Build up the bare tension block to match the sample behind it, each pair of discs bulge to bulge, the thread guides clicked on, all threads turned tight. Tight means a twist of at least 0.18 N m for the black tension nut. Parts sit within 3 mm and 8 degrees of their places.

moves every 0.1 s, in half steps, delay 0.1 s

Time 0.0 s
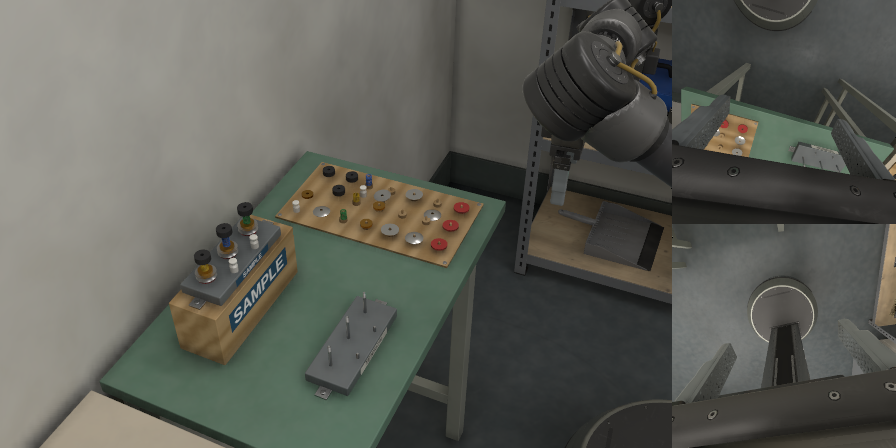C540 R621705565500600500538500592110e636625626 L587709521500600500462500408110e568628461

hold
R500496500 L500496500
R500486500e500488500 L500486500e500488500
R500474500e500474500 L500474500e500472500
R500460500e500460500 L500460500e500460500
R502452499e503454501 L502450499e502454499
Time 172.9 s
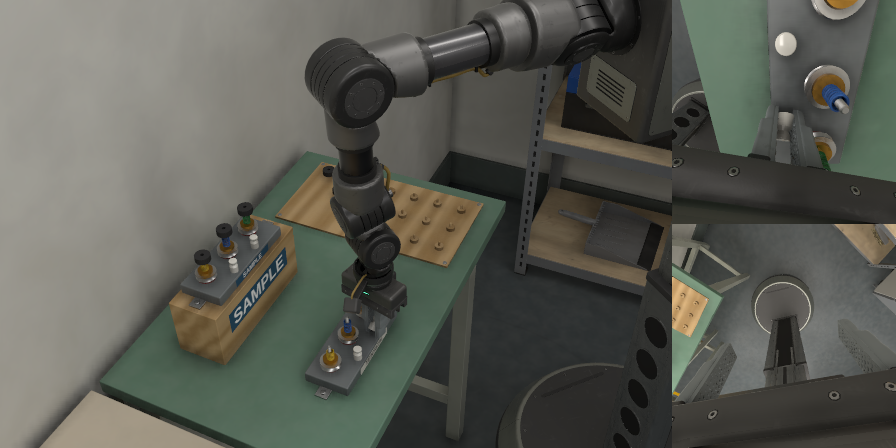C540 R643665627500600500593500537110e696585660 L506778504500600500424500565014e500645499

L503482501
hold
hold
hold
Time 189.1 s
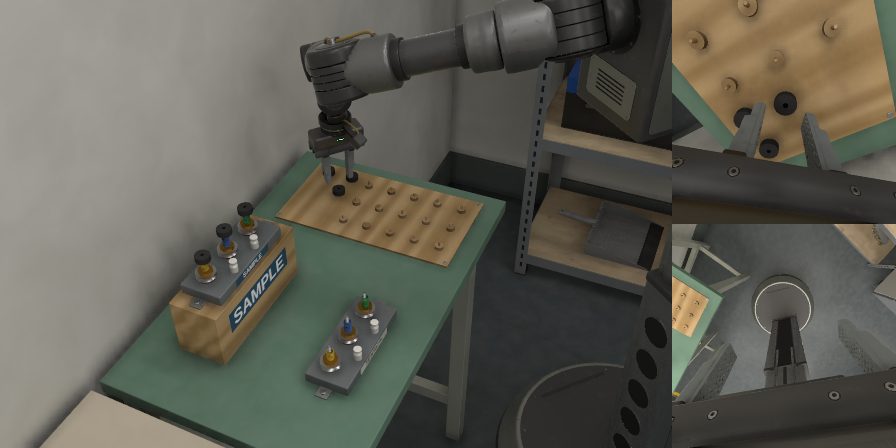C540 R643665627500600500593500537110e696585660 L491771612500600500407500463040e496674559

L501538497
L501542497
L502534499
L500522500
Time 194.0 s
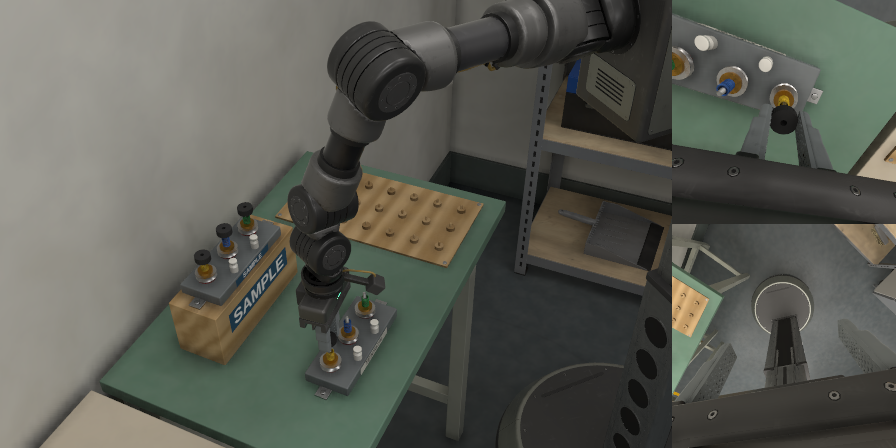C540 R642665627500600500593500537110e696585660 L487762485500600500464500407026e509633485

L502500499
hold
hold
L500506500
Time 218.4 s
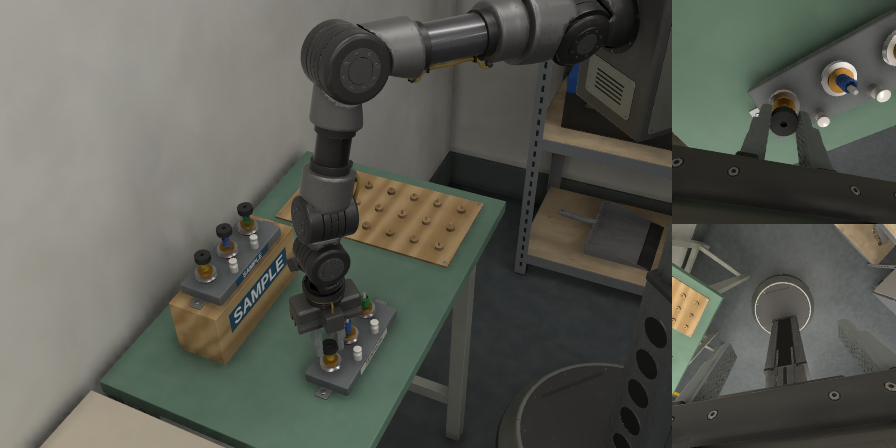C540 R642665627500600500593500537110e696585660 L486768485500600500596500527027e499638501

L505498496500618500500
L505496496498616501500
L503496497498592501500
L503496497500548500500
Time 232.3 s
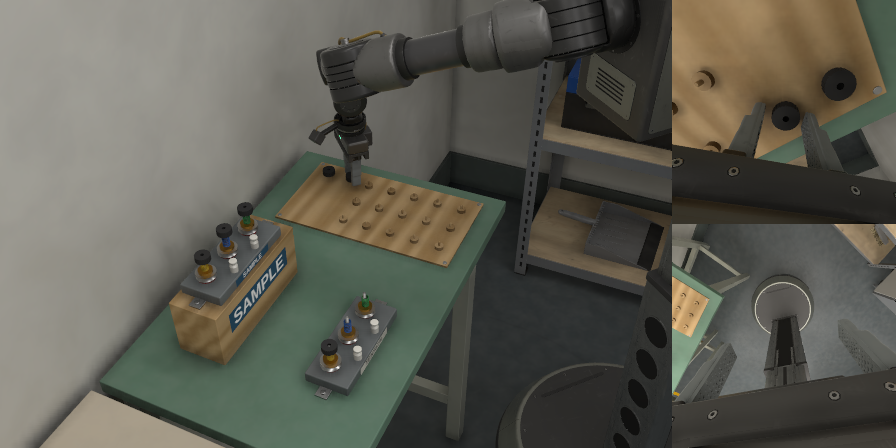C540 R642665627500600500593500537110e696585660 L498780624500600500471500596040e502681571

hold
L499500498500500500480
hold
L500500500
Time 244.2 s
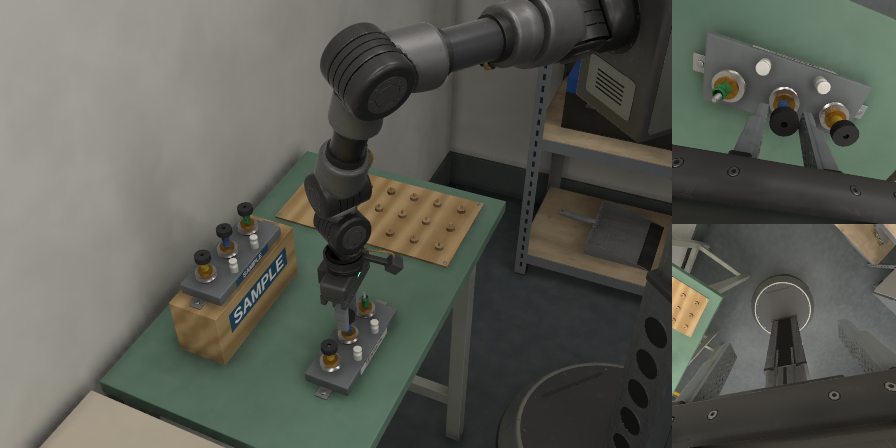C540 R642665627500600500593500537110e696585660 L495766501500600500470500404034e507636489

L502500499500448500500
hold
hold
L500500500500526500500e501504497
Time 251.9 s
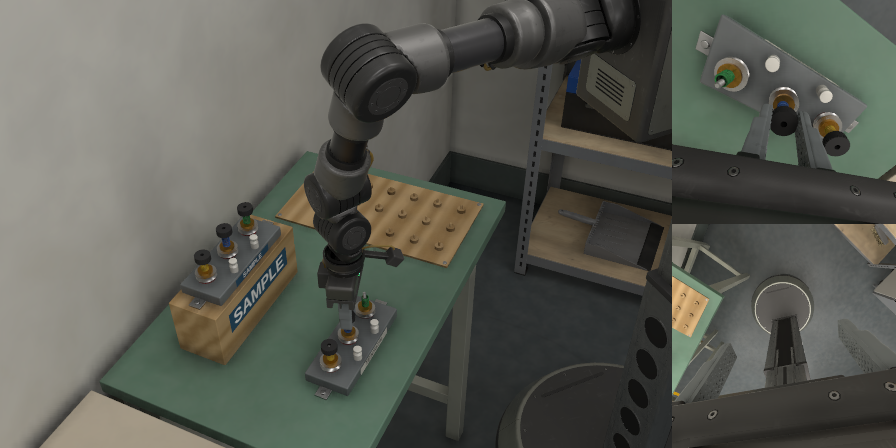C540 R642665627500600500593500537110e696585660 L495766501500600500473500404026e507636489

L503498501500622500500
L503498501500620500500
L503498501500620500500
L503498501501622502500e495498509
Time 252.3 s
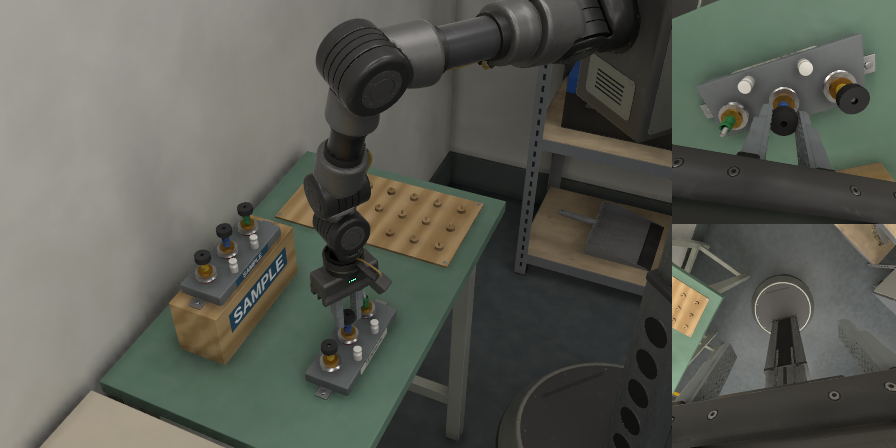C540 R642665627500600500593500537110e696585660 L494766500500600500416500446025e505635491

L503498503501622502500
L503498503500622500500
L503498503500618500500
L505498502502620499500
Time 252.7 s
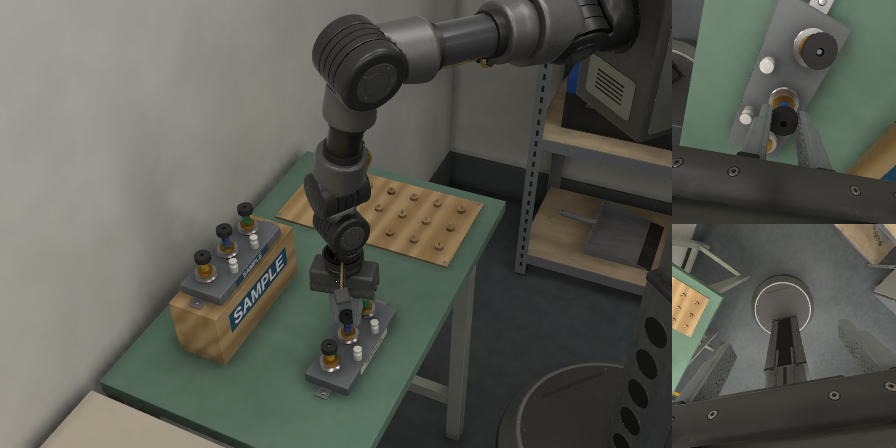C540 R642665627500600500593500537110e696585660 L494766500500600500407500536025e504634494

L505498502502620499500e499498503
L505498502500622500500
L505498502500620500500
L505498502502620499500
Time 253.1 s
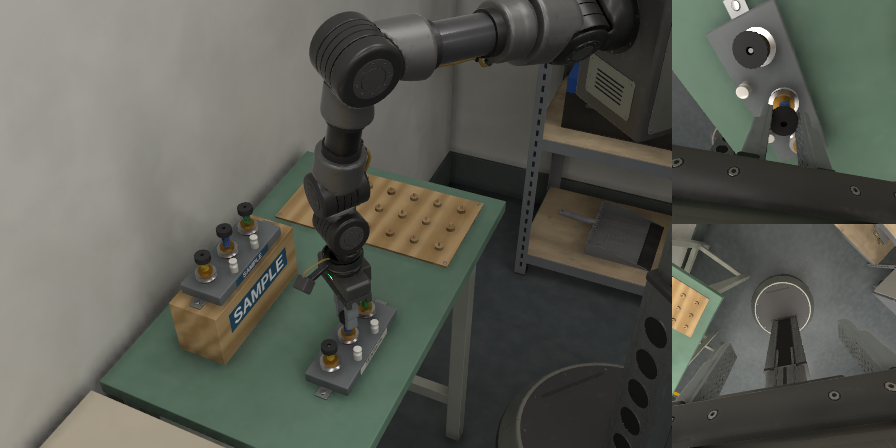C540 R642665627500600500593500537110e696585660 L494766501500600500464500593025e503634495

L504498500502620499500
L506498499502622499500
L506498499500620500500
L506498499500622500500
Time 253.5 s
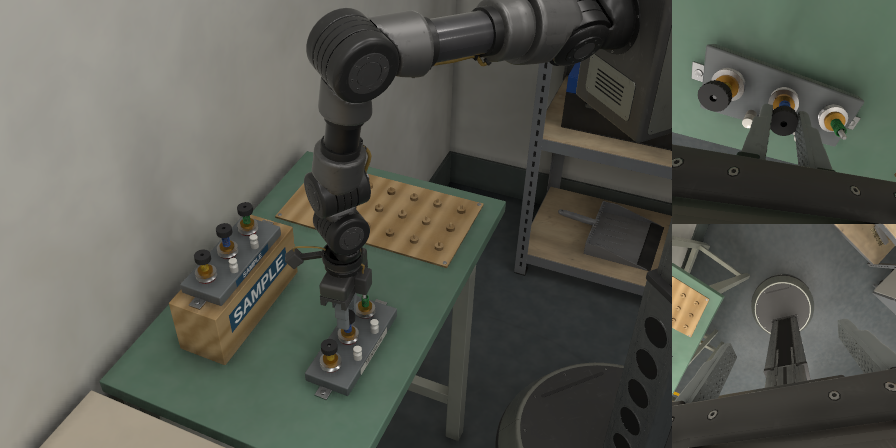C540 R642665627500600500593500537110e696585660 L494766501500600500545500589025e502634498

L506498499500620500500e499498503
L505498498500620500500
L504498498500622500500
L504498498500622500500
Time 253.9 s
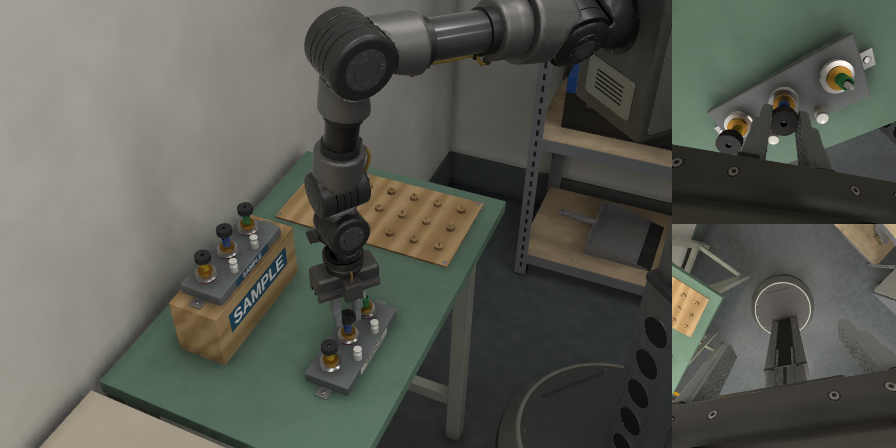C540 R642665627500600500593500537110e696585660 L494766501500600500593500537025e501634499

L504498498500622500500
L504498498500612500500
L504498498500574500500
hold
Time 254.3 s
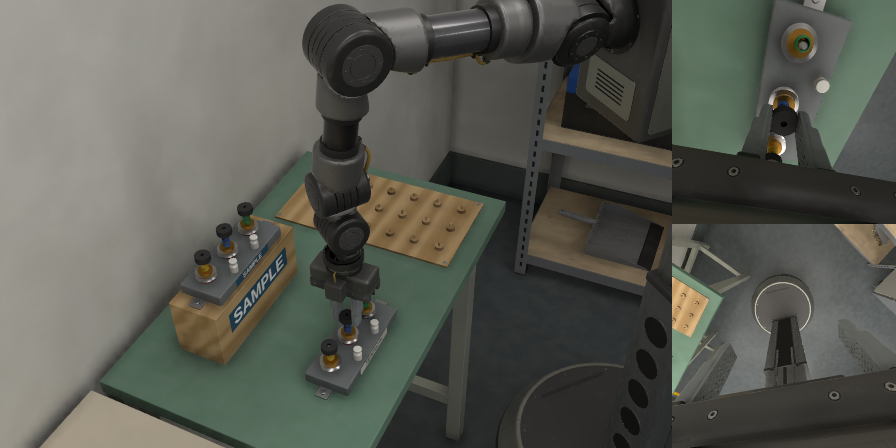C540 R642665627500600500593500537110e696585660 L494766501500600500585500447025e500634501

L502498499500506500500
hold
hold
L502498499500498500510
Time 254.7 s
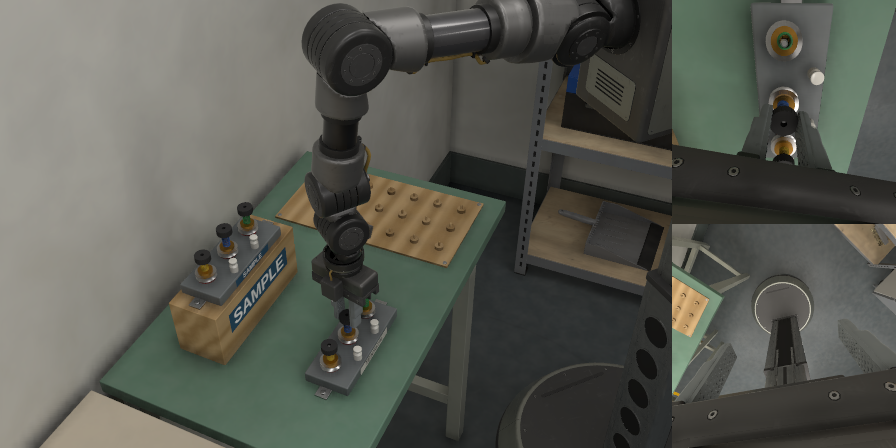C540 R642665627500600500593500537110e696585660 L494766501500600500577500436025e500634501

L502498499500500500509
L502498499500500500500
L502498499
L500498500500474500500
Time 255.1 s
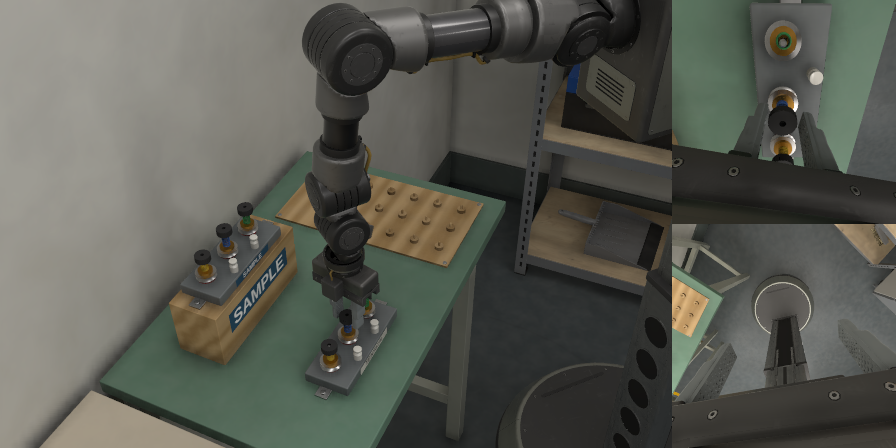C540 R643665627500600500593500537110e696585660 L495766501500600500577500436034e500633501

L500498500500430500500
L500500500500396500500e507498486
L500500500500382500500
L500500500500380500500
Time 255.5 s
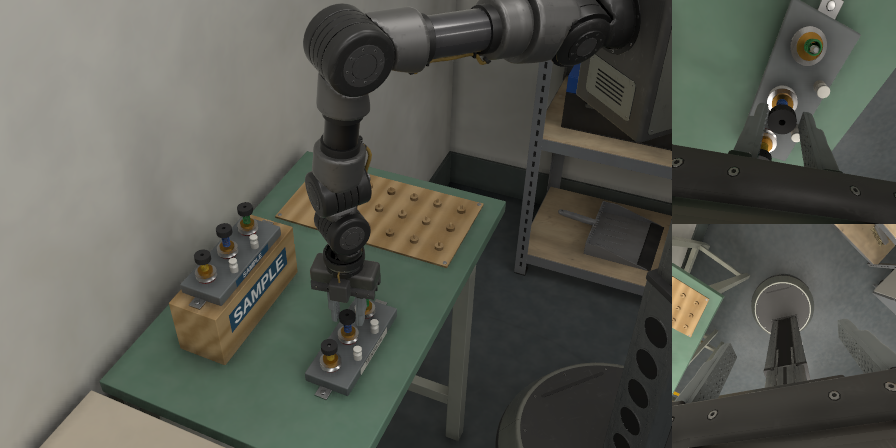C540 R642665627500600500593500537110e696585660 L495766501500600500598500481034e501633500

L500500500500380500500
L500500500500380500500
L500500500500380500500
L500500500500380500500
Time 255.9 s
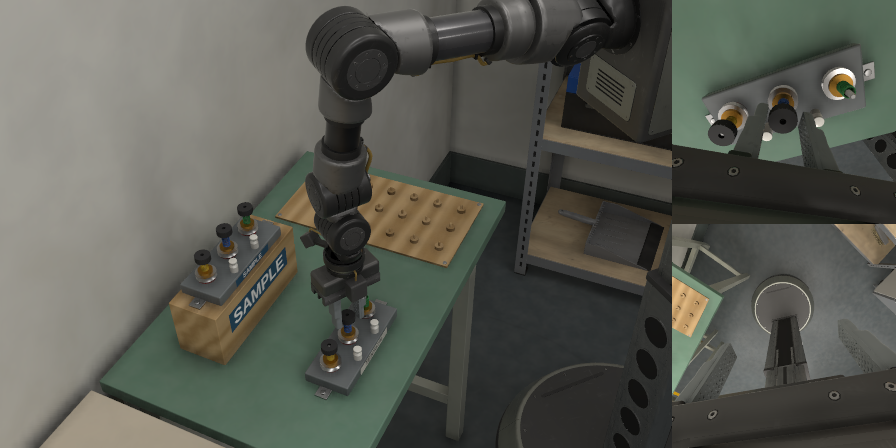C540 R643665627500600500593500537110e696585660 L495766501500600500580500560034e501634499

L502500499499380498500
L502498499499380498500e507502486
L500498500500380500500
L500500500500380500500
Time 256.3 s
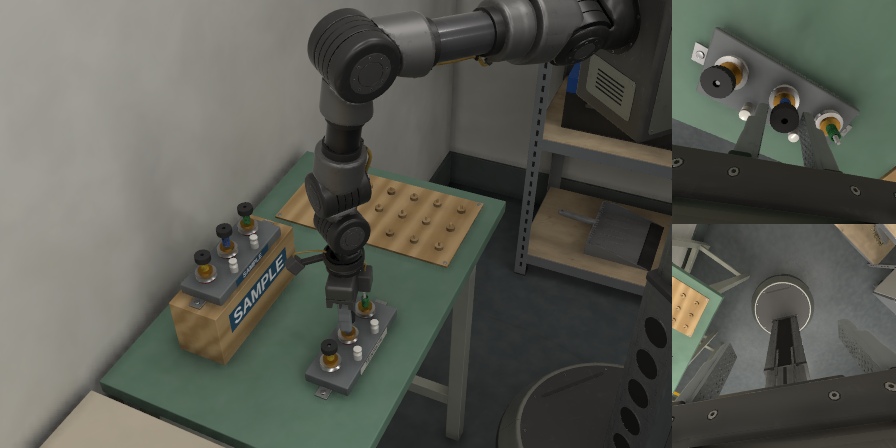C540 R642665627500600500593500537110e696585660 L495766501500600500508500600034e502634497

L500500500500380500500
L501500502499380498500
L501498502499380498500
L502500499499380498500e510502482
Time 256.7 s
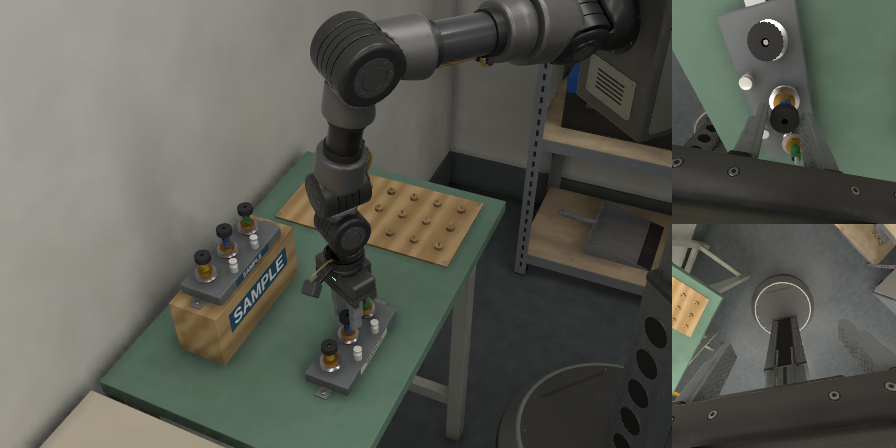C540 R643665627500600500593500537110e696585660 L495766501500600501432500573034e503634495

L500500500498380501500
L500500500498380501500
L500498500500380500500
L500500500500380500500
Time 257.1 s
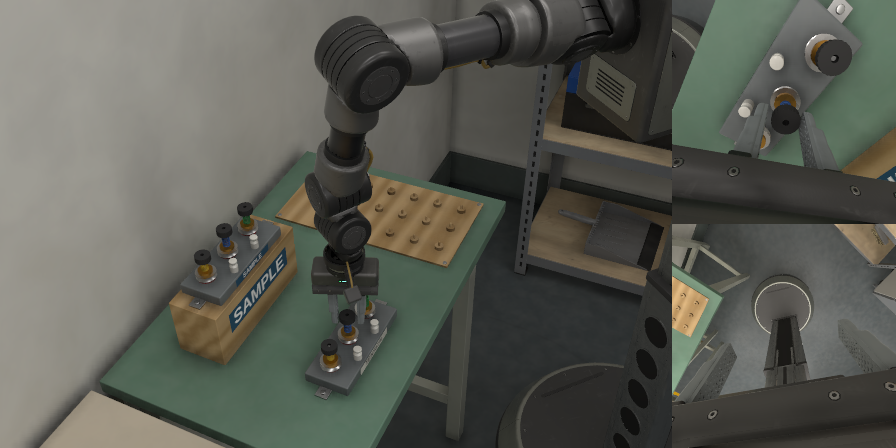C540 R643665627500600500593500537110e696585660 L495766501500600500400500498034e505635492

L500500500500380500500
L500500500500380500500
L500498500500380500500e509504485
L500498500500380500500
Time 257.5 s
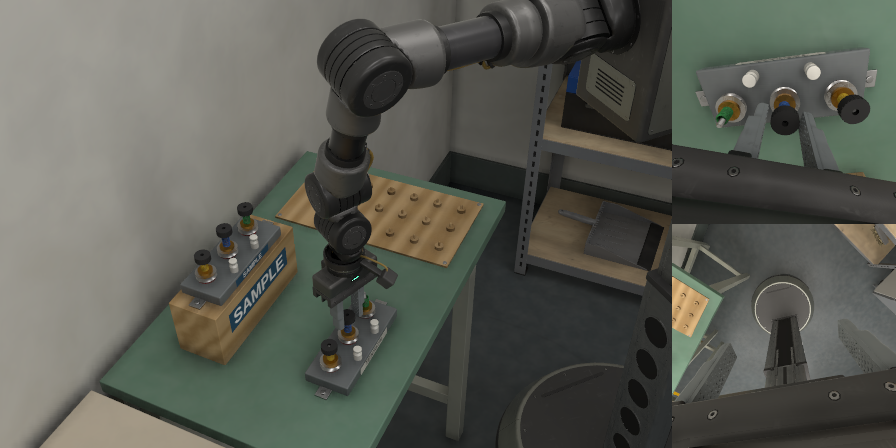C540 R642665627500600500593500537110e696585660 L495766501500600500426500432034e506635491

L500500500500378500500
L502500499502402499500
L500500500502448499500
hold
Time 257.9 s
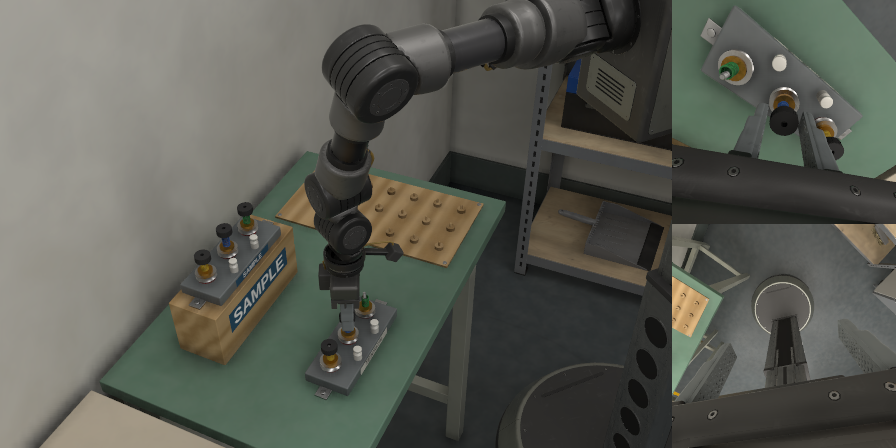C540 R643665627500600500593500537110e696585660 L495766501500600500501500400034e507636488

hold
L502500499500502500485
hold
hold
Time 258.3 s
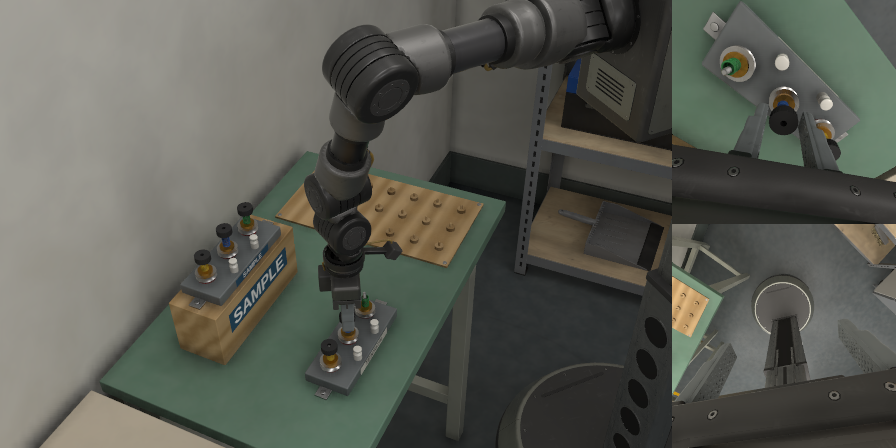C540 R642665627500600500593500537110e696585660 L495766500500600501503501400029e507636488

hold
L500498500500524500500
L500498500498570501492e496500506
L500498500498606501500
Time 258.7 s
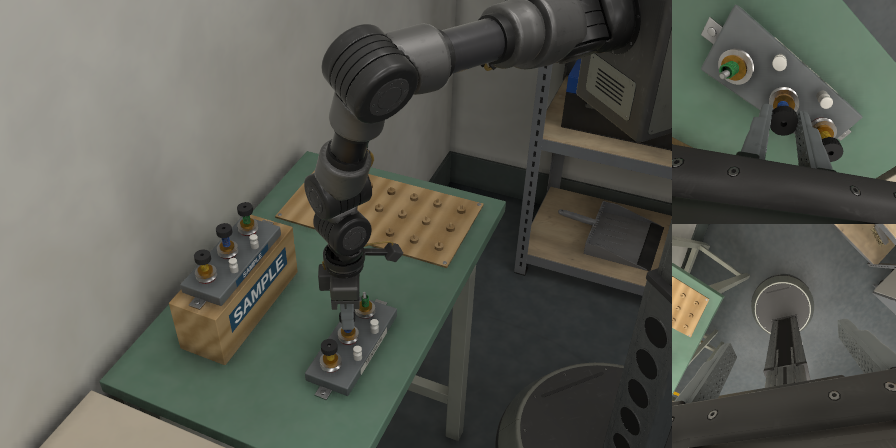C540 R642665627500600500593500537110e696585660 L495766501500600501498501400026e507636488

L500498500500618500500
L501498502500620500500
L501498502500622500500
L501498502500620500500e495498509
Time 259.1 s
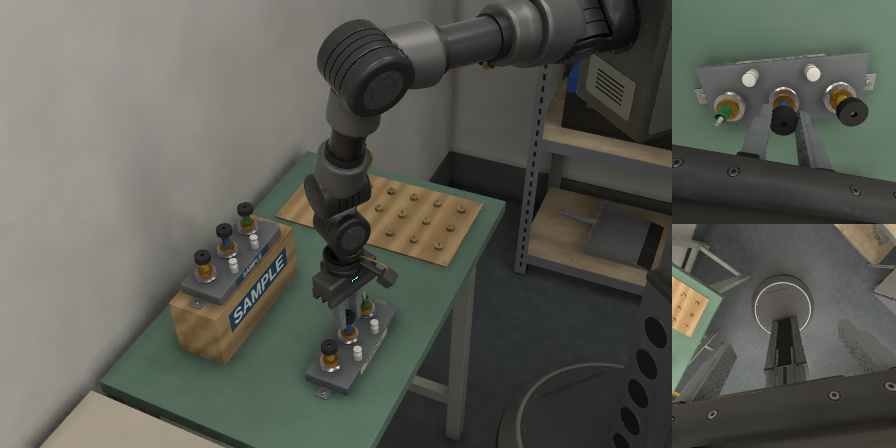C540 R642665627500600500593500537110e696585660 L495766500500600500422500438026e506635491

L503498501500620500500
L503498501500622500500
L503498501500622500500
L503498503500622500500
